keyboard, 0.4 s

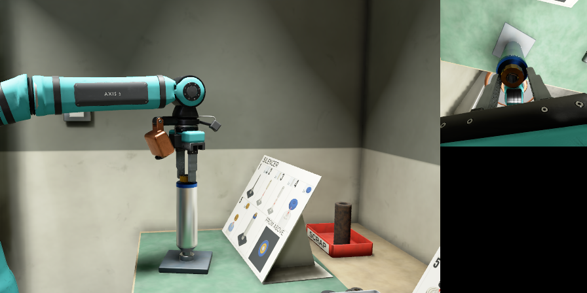R -89 199 1093, 0 100 0, 59 0 -80, 45. Camera 1268, 0 11 99, 100 -1 0

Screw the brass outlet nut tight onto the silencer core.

> q22
